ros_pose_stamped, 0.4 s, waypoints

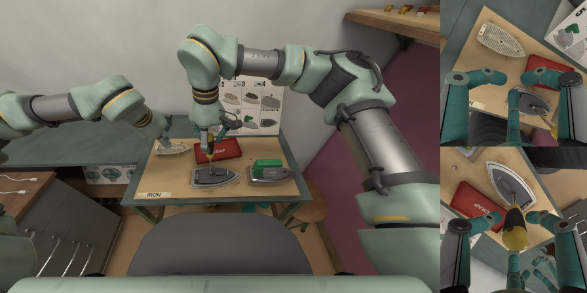R 420 33 229, 0 0 -100, -37 93 0, 42, tips 0 -29 147, 25 15 147, -25 15 146. L 486 199 196, 48 -2 -88, 77 -47 43, 23, tips 0 20 132, 17 -9 132, -17 -10 132. Base. Camera 105 1 559, 67 0 -75, 0 -100 0
right_pose: {position: {x: 0.4200, y: 0.0333, z: 0.2287}, orientation: {x: -0.187, y: 0.982, z: 0.001, w: 0.001}}
right_gripper: {position: 0.0424}
right_thumb: {thumb_x: 0.0000, thumb_y: -0.0291, thumb_z: 0.1468}
right_index: {index_x: 0.0249, index_y: 0.0147, index_z: 0.1466}
right_middle: {middle_x: -0.0255, middle_y: 0.0149, middle_z: 0.1461}
left_pose: {position: {x: 0.4862, y: 0.1992, z: 0.1957}, orientation: {x: 0.833, y: 0.494, z: 0.209, w: 0.136}}
left_gripper: {position: 0.0227}
left_thumb: {thumb_x: 0.0000, thumb_y: 0.0196, thumb_z: 0.1324}
left_index: {index_x: 0.0167, index_y: -0.0095, index_z: 0.1324}
left_middle: {middle_x: -0.0167, middle_y: -0.0096, middle_z: 0.1325}
base: {forward: 0.0000, left: 0.0000, turn_left: 0.000}

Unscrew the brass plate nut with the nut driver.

right_pose: {position: {x: 0.4196, y: 0.0335, z: 0.2287}, orientation: {x: 0.000, y: 1.000, z: 0.000, w: 0.002}}
right_gripper: {position: 0.0427}
right_index: {index_x: 0.0248, index_y: 0.0144, index_z: 0.1463}
right_middle: {middle_x: -0.0254, middle_y: 0.0148, middle_z: 0.1462}
left_pose: {position: {x: 0.4862, y: 0.1993, z: 0.1956}, orientation: {x: 0.833, y: 0.494, z: 0.209, w: 0.137}}
left_gripper: {position: 0.0228}
left_thumb: {thumb_x: 0.0000, thumb_y: 0.0201, thumb_z: 0.1320}
left_index: {index_x: 0.0172, index_y: -0.0095, index_z: 0.1321}
left_middle: {middle_x: -0.0170, middle_y: -0.0097, middle_z: 0.1323}
base: {forward: 0.0001, left: -0.0002, turn_left: 0.000}
